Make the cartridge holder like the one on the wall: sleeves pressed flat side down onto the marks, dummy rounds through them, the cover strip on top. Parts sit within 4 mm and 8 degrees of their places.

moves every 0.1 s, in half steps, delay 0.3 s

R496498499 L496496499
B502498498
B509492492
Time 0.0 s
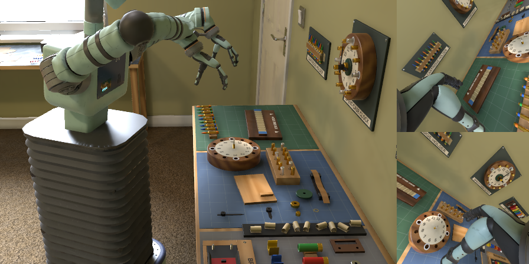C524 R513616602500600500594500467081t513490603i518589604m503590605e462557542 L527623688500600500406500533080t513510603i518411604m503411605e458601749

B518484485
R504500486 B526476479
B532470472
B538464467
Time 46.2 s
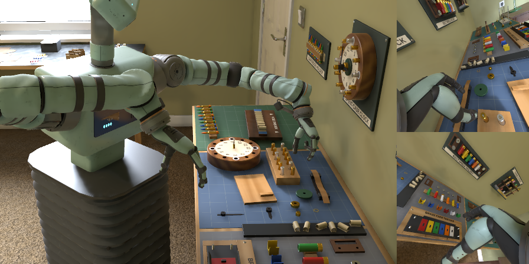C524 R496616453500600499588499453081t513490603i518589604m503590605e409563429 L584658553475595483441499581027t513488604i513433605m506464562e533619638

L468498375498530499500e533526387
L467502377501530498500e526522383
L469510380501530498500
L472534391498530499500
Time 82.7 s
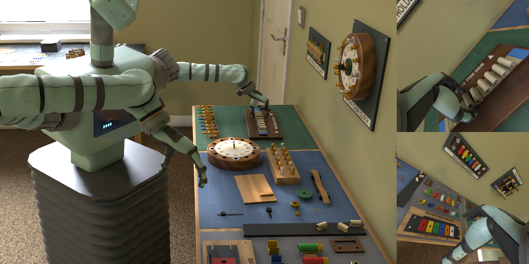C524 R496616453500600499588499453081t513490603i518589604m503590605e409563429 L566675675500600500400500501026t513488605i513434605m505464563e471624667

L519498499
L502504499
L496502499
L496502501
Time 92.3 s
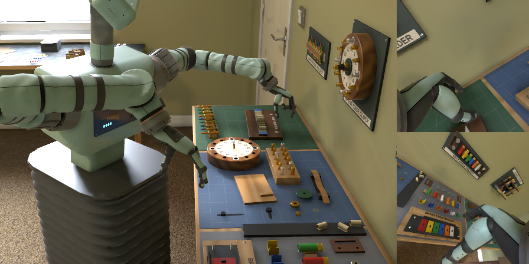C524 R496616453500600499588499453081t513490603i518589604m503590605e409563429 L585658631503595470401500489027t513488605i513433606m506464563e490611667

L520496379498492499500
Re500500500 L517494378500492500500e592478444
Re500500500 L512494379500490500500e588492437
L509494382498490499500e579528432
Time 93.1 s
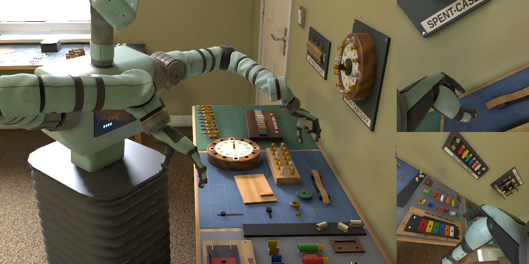C524 R496616453500600499588499453081t513490603i518589604m503590605e409563429 L595658575508595471403500475027t513488605i513433606m506464563e531611643

L487494374500494500500
L482494375500492500500
L481494379498492499500
L481496381498494499500
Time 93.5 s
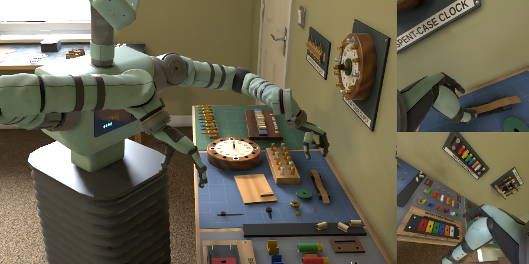C524 R496616453500600499588499453081t513490603i518589604m503590605e409563429 L594658550509595471405500470027t513488605i513433606m506464563e540623626

L481502381499492498500
L480512383499492498500
L483536396500492500500
L486560415500492500500
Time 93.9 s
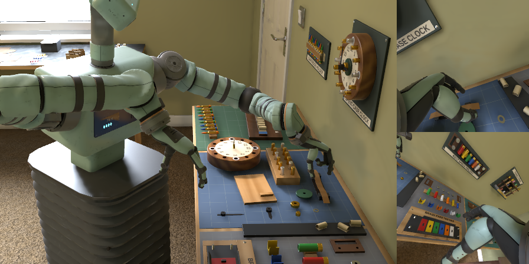C524 R496616453500600499588499453081t513490603i518589604m503590605e409563429 L591658522510595471407499464027t513488605i513433606m506464563e546630598

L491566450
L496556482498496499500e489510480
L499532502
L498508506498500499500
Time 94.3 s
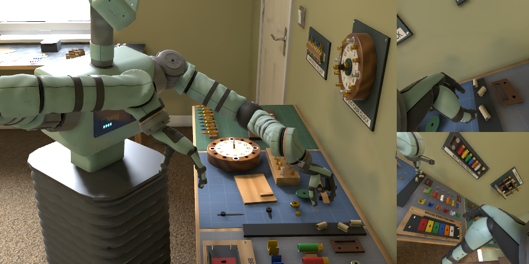C524 R496616453500600499588499453081t513490603i518589604m503590605e409563429 L587666499513595473409500458027t513488605i513433606m506464563e543634574

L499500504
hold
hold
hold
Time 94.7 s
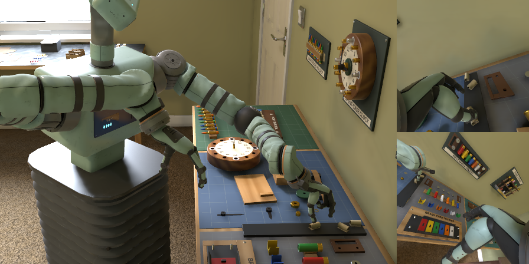C524 R496616453501600499588499453081t513490603i518589604m503590605e409563429 L587674496513595473410500457027t513488605i513433606m506464563e541636571

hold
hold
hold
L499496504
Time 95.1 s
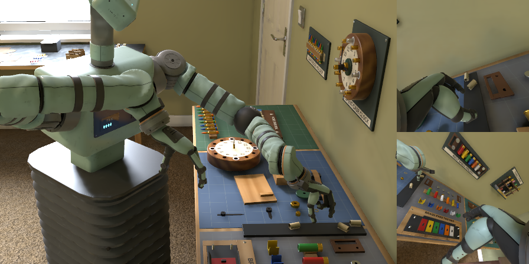C524 R496616453501600500588499453081t513490603i518589604m503590605e409563429 L587674496513595472410500457027t513488605i513433606m506464563e541636571

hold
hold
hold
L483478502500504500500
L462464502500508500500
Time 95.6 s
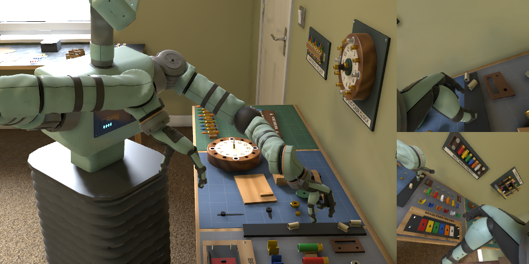C524 R496616453501600500588499453081t513490603i518589604m503590605e409563429 L587674496513595472410500457027t513488605i513433606m506464563e541636572

L435474501500514500500
L415494500500518500500
L427514501500514500500
L456528501500510500500
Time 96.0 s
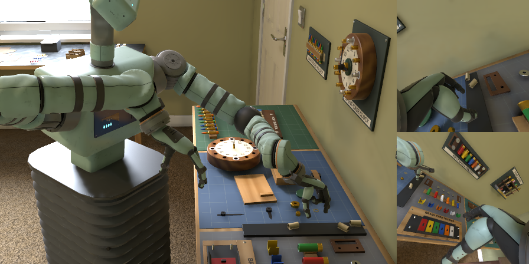C524 R496616453500600500588499453081t513490603i518589604m503590605e409563429 L581670497512595472408500461027t513488605i513433606m506464563e542636573

L479520501499506502500e498504506
hold
L498498501
hold
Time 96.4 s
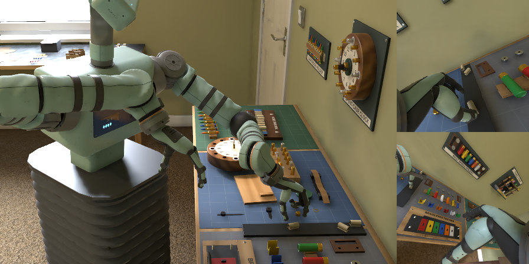C524 R495616453501600500588499453081t513490603i518589604m503590605e409563429 L568674496509595470404500470027t513488605i513433606m506464563e539642577

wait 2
L499512502500502500500t500495500i500505500
L498528499501502498500
L498524501t500495500i500506500
L498512501t500495500i500506500
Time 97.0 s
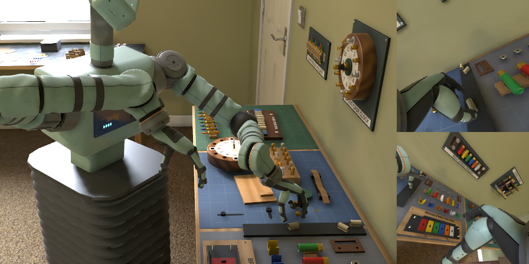C524 R495616453501600500588499453081t513490603i518589604m503590605e409563429 L568674496509595470404500471027t513488605i513433606m506464563e539642577

L499506502t500495500i500506500
L499500502t500495500i500506500
Lt500495500i500507500
Lt500495500i501507500
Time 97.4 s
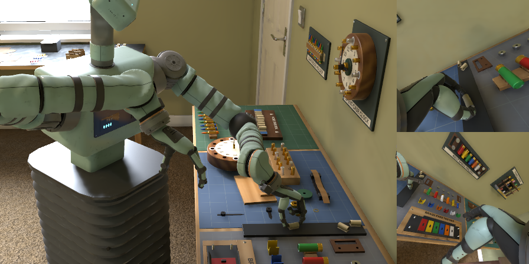C524 R496616453500600500588499453081t513490603i518589604m503590605e409563429 L568679496509595470404500472018t513483605i513440606m506464563e538643577

Lt500497500
L498492501t500495498i501505498m500500499
L499466504t500493498i500506498m500500497
L499436510500502500500t501491498i501507498e512482503
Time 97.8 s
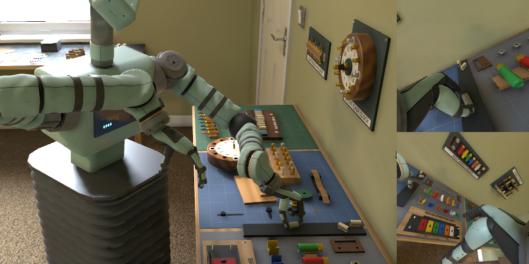C524 R496616453501600500588499453081t513490603i518589604m503590605e409563429 L568680496509595470404501471011t513478605i513446606m506464563e538643577

L500414531m500500497e519476522
L503408559500502500500i501507499m500500497
L506430591500504500500
L509460612
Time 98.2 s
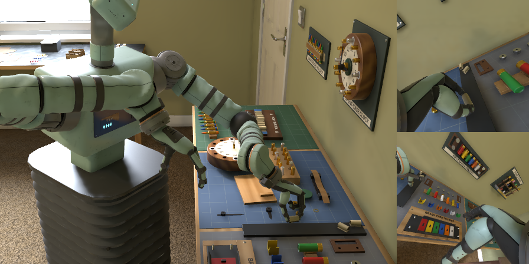C524 R496616453501600500588499453081t513490603i518589604m503590605e409563429 L568673497509595470404501472009t513477604i513448605m506464560e539642578

L510482623502502501500i501507498m500500498
L511492625502504501500
L511498625
L510498625499502502500
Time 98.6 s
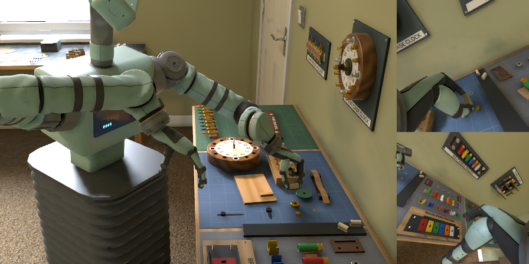C524 R496616453501600500588499453081t513490603i518589604m503590605e409563429 L569658515509595470403501474009t513477605i513448606m506463558e542638594

L508498624499504502500
L507498626502504501500
L505498626502504501500
L502498623502504501500
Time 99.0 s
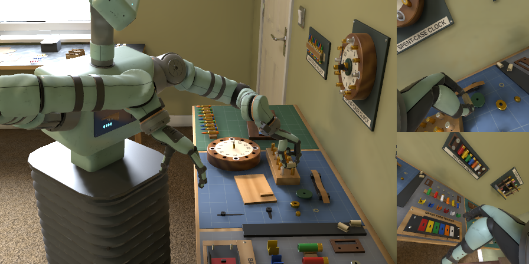C524 R496616453501600500588499453081t513490603i518589604m503590605e409563429 L572657543507595469403500477009t513477605i513448606m506463556e538631624

L498500620502506501500
L498500620500506500500e398494570
L497498624501504498500e391518557
L496498629502502499500e392514547
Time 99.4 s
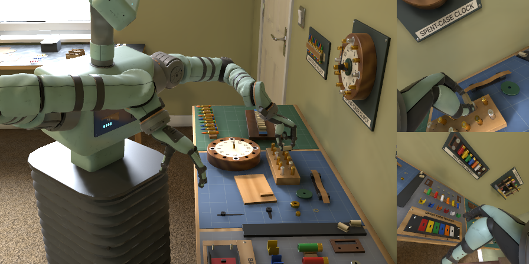C524 R496616453500600500588499453081t513490603i518589604m503590605e409563429 L574657574506595469402500481009t513477605i513448606m506463556e517613655

L492500626502504501500e402510533
L491500626502504501500
L489500625502504501500
L487498623500506500500
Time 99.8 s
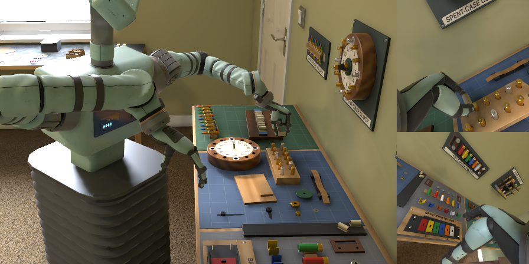C524 R496616453500600500588499453081t513490603i518589604m503590605e409563429 L574657597505595469401500485009t513477605i513448606m506463556e499615664

L483498622501506498500
L483498622502506499500
L483498622502506501500e465506501
L481498621502508501500e480518497
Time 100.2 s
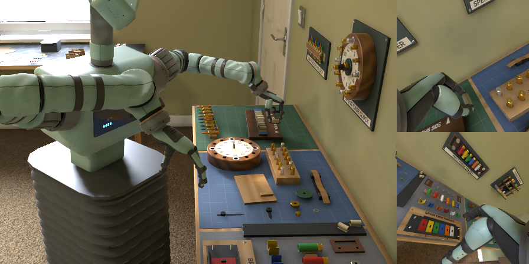C524 R496616453500600500588499453081t513490603i518589604m503590605e409563429 L572658625503595468401500489009t513477605i513448606m506463556e481614669

L481502621502508501500
L482510618502508501500
L483532607502508501500
L487550592502506499500
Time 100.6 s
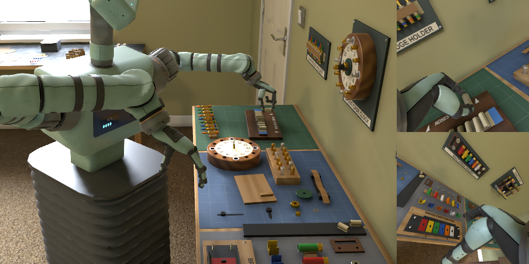C524 R496616453500600499588499453081t513490603i518589604m503590605e409563429 L569658653502595469400500494009t513477605i513448606m506463556e472616669

L492558558502506501500
L496552524502504501500
L496530505
hold
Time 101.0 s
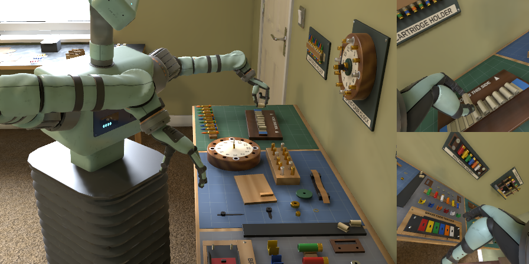C524 R496616453500600499588499453081t513490603i518589604m503590605e409563429 L566666679501595468400501500009t513477605i513448606m506463556e477624666

hold
Lt501494499i500505499
Lm500500501
hold
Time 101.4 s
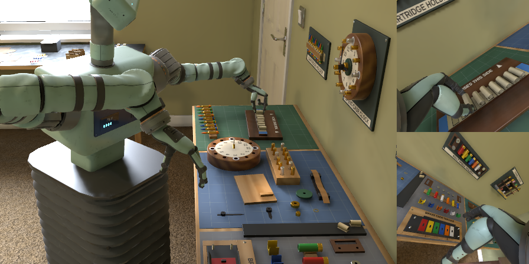C524 R496616453500600499588499453081t513490603i518589604m503590605e409563429 L566672681500595469400500501009t513477605i513448606m506463556e477626666

hold
hold
hold
hold
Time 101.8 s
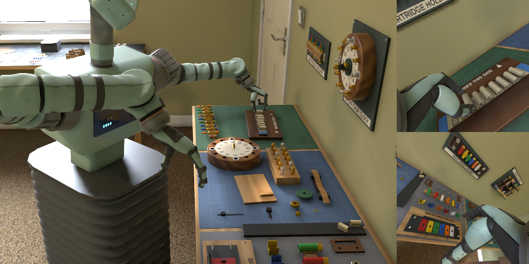C524 R496616453500600499588499453081t513490603i518589604m503590605e409563429 L566672681500595469400500501009t513477605i513448606m506463557e478626666

hold
L497496497
hold
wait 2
L499504502
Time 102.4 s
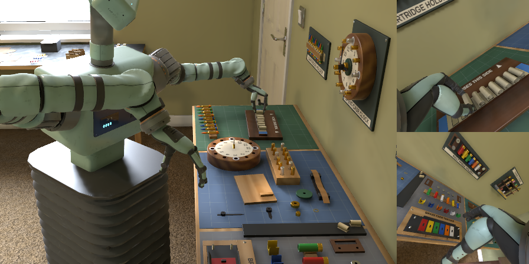C524 R496616453500600499588499453081t513490603i518589604m503590605e409563429 L566672680500595469400500501009t513477605i513447606m506463557e477626666

L501510502500498500500
L500510500
L498508499
L496504501
